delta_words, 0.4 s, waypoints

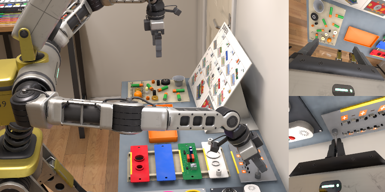R 313 869 1151, 55 84 1, -3 0 100, 5. L 17 684 1673, 0 100 0, 9 0 -100, 110. Base. Camera 912, -2 47 88, 100 5 0

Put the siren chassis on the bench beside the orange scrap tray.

R up 26 away 1 close 5 L right 0 B500500500
